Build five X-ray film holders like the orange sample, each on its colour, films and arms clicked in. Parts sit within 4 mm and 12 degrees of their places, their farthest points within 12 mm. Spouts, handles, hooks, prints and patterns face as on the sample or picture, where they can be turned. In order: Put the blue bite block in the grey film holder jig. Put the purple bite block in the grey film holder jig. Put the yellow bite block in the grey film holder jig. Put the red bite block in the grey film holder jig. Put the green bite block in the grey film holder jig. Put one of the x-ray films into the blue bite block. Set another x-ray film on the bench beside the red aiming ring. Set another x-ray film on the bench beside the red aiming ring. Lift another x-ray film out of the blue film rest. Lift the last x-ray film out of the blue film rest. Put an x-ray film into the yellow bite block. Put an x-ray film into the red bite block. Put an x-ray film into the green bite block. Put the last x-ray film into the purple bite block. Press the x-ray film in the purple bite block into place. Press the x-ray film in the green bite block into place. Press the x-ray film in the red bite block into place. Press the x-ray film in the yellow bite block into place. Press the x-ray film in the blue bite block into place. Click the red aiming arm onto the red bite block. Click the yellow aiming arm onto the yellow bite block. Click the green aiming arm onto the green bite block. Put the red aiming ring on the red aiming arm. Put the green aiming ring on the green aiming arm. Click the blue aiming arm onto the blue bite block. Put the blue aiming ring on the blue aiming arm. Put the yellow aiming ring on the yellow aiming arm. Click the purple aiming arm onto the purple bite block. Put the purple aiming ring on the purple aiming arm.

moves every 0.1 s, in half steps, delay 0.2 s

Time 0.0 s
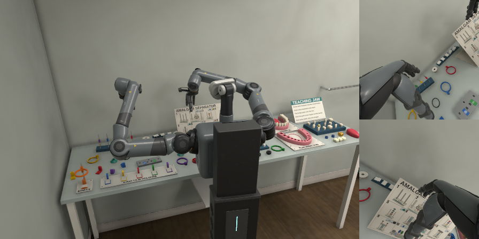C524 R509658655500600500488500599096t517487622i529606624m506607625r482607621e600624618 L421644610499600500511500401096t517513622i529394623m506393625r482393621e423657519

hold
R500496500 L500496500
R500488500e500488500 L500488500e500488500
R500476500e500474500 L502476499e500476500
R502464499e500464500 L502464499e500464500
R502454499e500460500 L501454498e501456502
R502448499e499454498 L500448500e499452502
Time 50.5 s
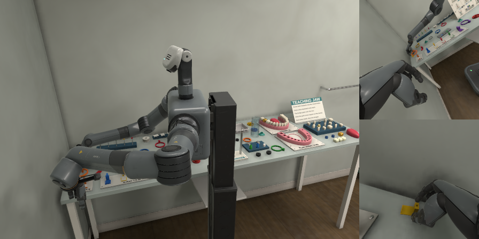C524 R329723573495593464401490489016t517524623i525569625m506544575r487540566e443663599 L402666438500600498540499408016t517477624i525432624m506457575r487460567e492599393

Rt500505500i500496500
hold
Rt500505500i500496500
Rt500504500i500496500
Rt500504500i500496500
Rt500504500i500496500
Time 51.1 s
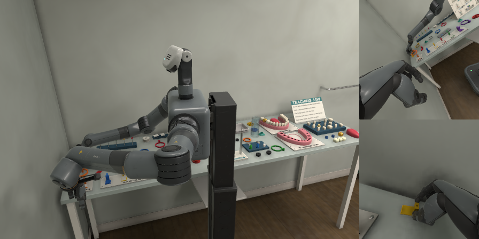C524 R329723573495593464401490489009t517529623i525565625m506544575r487540566e443663599 L402666438500600499540499408016t517477624i525432624m506457575r487460567e492599393

Rt500500499i500499500
Rt501503499i500496499m500500499
Rt501507498i500492497m500500497r500500497
Rt501510498i499491497
Rm500500497r500500497
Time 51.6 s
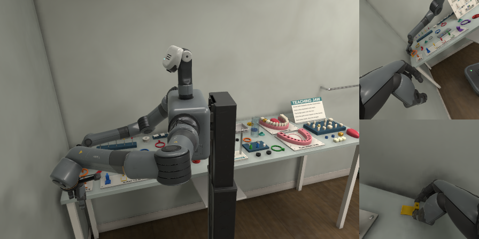C524 R329723573495593464401490489006t517530623i525562625m506544574r487540566e443663599 L402666438500600499540499408016t517477624i525432624m506457575r487460567e492599393

Rt501510497i499492497m500500497r500500497
Rm500500497r500500497
Rm500500497r500500497
Rm500500497r500500497
R500492500
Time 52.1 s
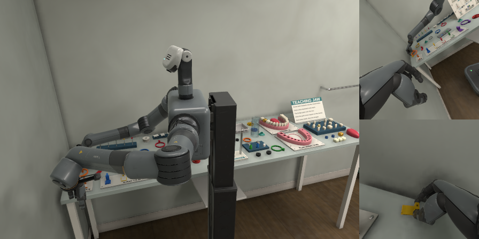C524 R329723573495593464401490489004t516532623i525561624m506544569r487540561e443663599 L402666438500600499540499408016t517477624i525432624m506457575r487460567e492599393

R501478502t503509498m500500497r500501497
R502462501
R504448501
R510432499m500501498r500501499
R518418497499500498500
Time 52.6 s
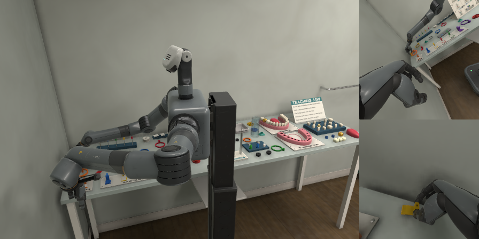C524 R330717573495593464401490489004t516532623i525561624m506544565r487541557e444663601 L402666438500600499540499408016t517477624i525432624m506457575r487460567e492599393

R530408496499502498500
R545404496501502498500
R561410494501504496500
R576426490501504496500
R591452485502506493500
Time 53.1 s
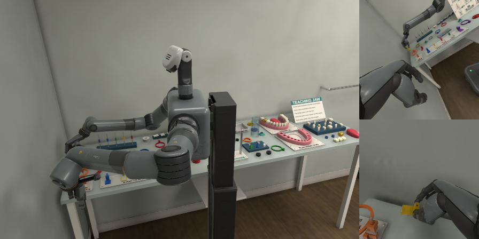C524 R338693572495594465401491491005t516532623i525561624m506545564r487542557e451663610 L402666438500600499540499408016t517477624i525432624m506457575r487460567e492599393

R605474484502506493500
R616490483502506493500
R622498483502508491500
R621504481502508491500
R621506481502508491500
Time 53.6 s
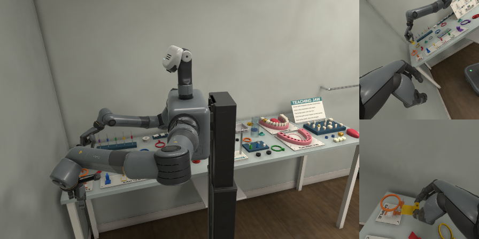C524 R365684569497595468400496497005t516532623i525561624m506545564r487542557e468667619 L402666438500600499540499408016t517477624i525432624m506457575r487460567e492599393

R612514484502506491500
R598528486502506493500e579502509
R581548486502504493500
R563566489500502494500
R547576491501502496500
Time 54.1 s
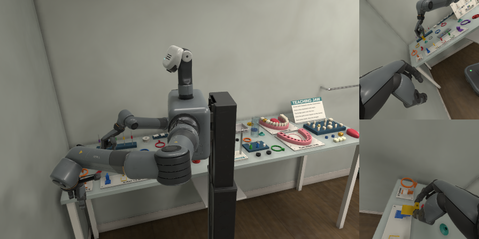C524 R395688564500595470400501505005t516532623i525561624m506545564r487542557e491670623 L402666438500600499540499408016t517477624i525432624m506457575r487460567e492599393

R540578493501502498500
R532568495501502498500
R522548496
R512530499
R508520500
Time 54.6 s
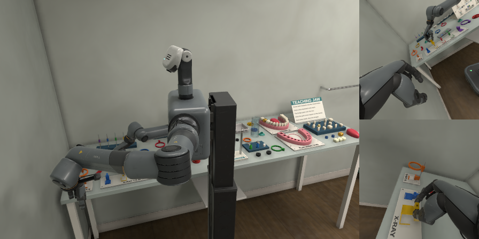C524 R407707562502596471400505507005t516532623i525561624m506545564r487542557e507671620 L402666438500600499540499408016t517477624i525432624m506457575r487460567e492599393

R506514498
R504508499500502500500
hold
R500500500
hold
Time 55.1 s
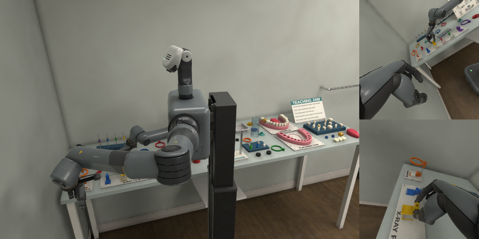C524 R408711562502596471400505508005t516532623i525561624m506545564r487542557e511672619 L402666438500600499540499408016t517477624i525432624m506457575r487460567e492599393

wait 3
R499510504499500498500
R498522507499500496500
R496528509499500496500
R496530509499498496500
R496524509
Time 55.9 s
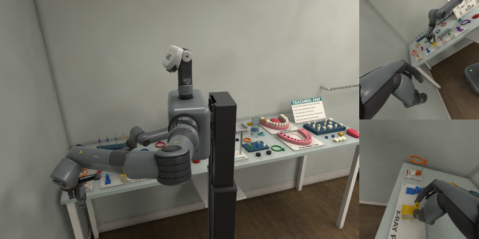C524 R408713563503595470400506508005t516532623i525561624m506545564r487542557e510672619 L402666438500600499540499408016t517477624i525432624m506457575r487460567e492599393

R498518509
R500514506
R501512502
R498510501
R498508501
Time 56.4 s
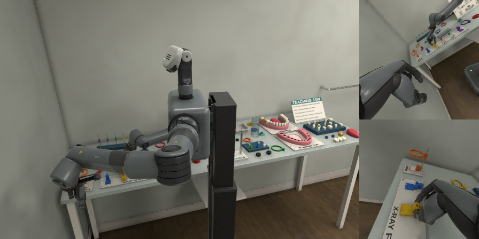C524 R407720565505595470401508507005t517531623i525561624m506545564r487542557e510672619 L402666438500600499540499408016t517477624i525432624m506457575r487460567e492599393

R496504499
R496502499
R496502501499502504500
R498504501496502509500
R502504499495500514500
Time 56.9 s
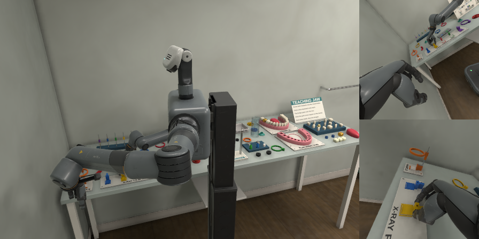C524 R407721565505595470401508507005t516531623i525560624m506545564r487542557e510672618 L402666438500600499540499408016t517477624i525432624m506457575r487460567e492599393

R502504501495500514500
R500504500498500509500
hold
hold
Rt503511497i499494498r500501500
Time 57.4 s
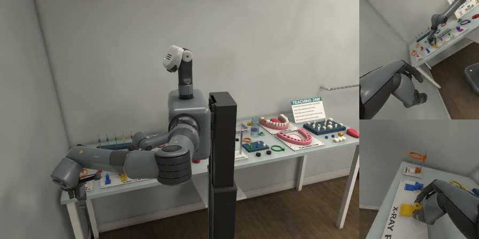C524 R407721565496594467400499507005t516531623i525560624m506545564r487542557e515672616 L402666438500600499540499408016t517477624i525432624m506457575r487460567e492599393

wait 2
Rt502506499i500497499
Rt499500500i500499500r500499500
Rt500499500i500501500
Rt500499500i500502500
Rt500498500i500503500
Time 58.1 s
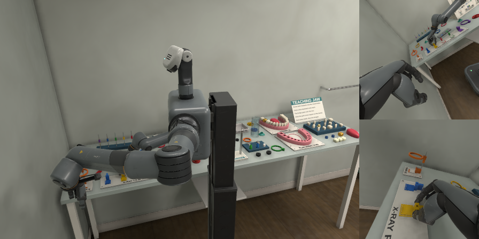C524 R407721565496594467400498507007t516529624i525560624m506545564r486543557e515672616 L402666438500600499540499408016t517477624i525432624m506457575r487460567e492599393

Ri500503500
Rt501495500i501505501m500499504r500499504
Ri500505501m500500506r500498506
Rt501497500i500504501m500500506r500498506
Ri500503500m500500506r500499506
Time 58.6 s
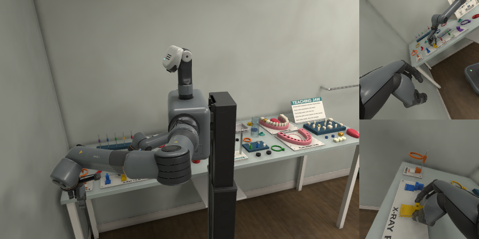C524 R407722564496594467400498507013t516525624i525565624m506544566r487541559e515672616 L402666438500600499540499408016t517477624i525432624m506457575r487460567e492599393

Rm500499505
Ri500501500m500499504r500500503
hold
hold
R504478501m500500501
R503460503
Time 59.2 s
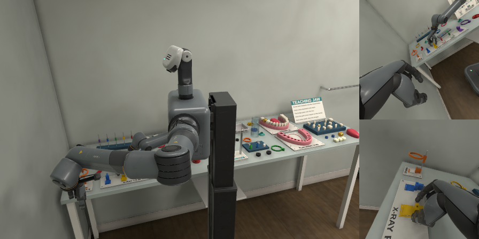C524 R407722564496594467400498507016t517523624i526569625m506544574r487540566e515672616 L402666438500600499540499408016t517477624i525432624m506457575r487460567e492599393

R489462507502504499500
R473474514506510498500
R451482524512516497500e453518494
R430488534516522498500e433522489
R412494543520528497500
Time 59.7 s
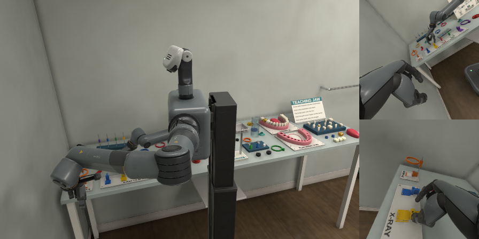C524 R405714566495595469401498511016t517523624i526569625m506544575r487540566e513672617 L402666438500600499540499408016t517477624i525432624m506457575r487460567e492599393

R401496548523532494500
R401498548523534494500
R408500544521530494500
R432502533517522495500
R456502522512514497500
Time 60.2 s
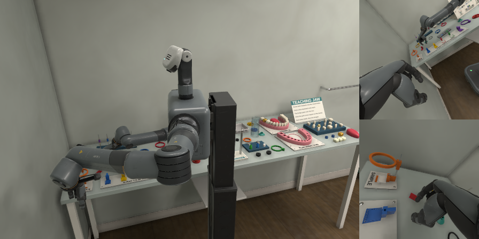C524 R381713579495599488407499536016t517523624i526569625m506544575r487540566e489678612 L402666438500600498540499408016t517477624i525432624m506457575r487460567e492599393

R475502513506510498500
R484500509504506499500
R489500505504504499500
R493502504
R496500501
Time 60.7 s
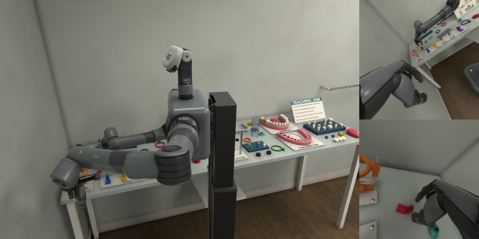C524 R369713585497600498413498548016t517523624i526569625m506544575r487540566e476678607 L402666438500600498540499408016t517477624i525432624m506457575r487460567e492599393

hold
hold
hold
hold
R500514500
R499528498501502502500
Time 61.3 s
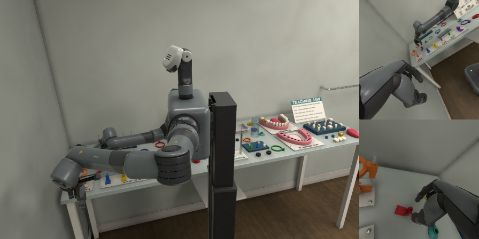C524 R368713585498600499413498549016t517523624i526569625m506544575r487540566e475678607 L402666438500600499540499408016t517477624i525432624m506457575r487460567e492599393

R499534498e504502499
R500534500
R500528500
R502520499
R500510500
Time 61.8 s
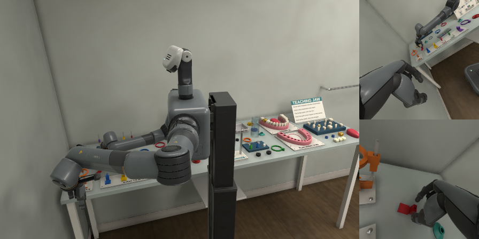C524 R368720585497600500413497550016t517523624i526569625m506544575r487540566e476679606 L402666438500600499540499408016t517477624i525432624m506457575r487460567e492599393

hold
hold
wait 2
Rt500506500i499495500
hold
hold
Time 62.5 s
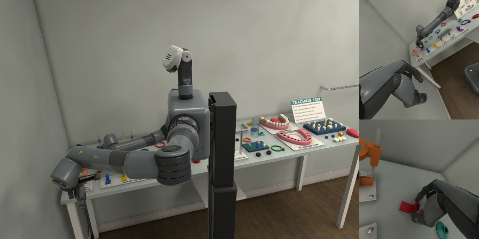C524 R368723585497600499413497550016t517523624i526569625m506544575r487540566e476679606 L402666438500600499540499408016t517477624i525432624m506457575r487460567e492599393

Rt500505500i499495500
Rt500504500i499495500
Rt500504500i499495500
Rt501502499i500498499
Rt501506498i500495498m500500498r500500499
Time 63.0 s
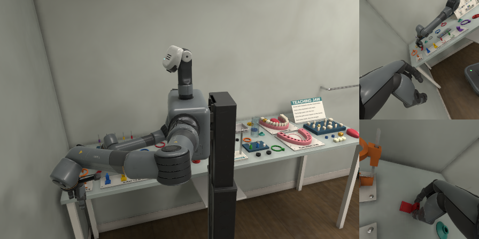C524 R368723585497600499413497550006t517530624i525562625m506544575r487540566e476679606 L402666438500600499540499408016t517477624i525432624m506457575r487460567e492599393

Rt501510497i499491496m500500497r500500497
Rt501510497i499490496
Ri499490497m500500497r500500497
Rt502510497m500500497r500500497
Rm500500497
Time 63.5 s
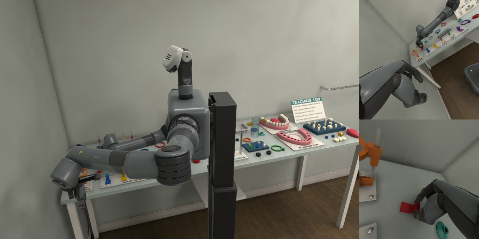C524 R368723585497600499413497550004t516532623i525561624m506544572r487540564e476679606 L402666438500600499540499408016t517477624i525432624m506457575r487460567e492599393

Rm500500497r500500497
hold
R500492500t503509498m500500497r500501497
R502478499
R500462500m500500497r500501498
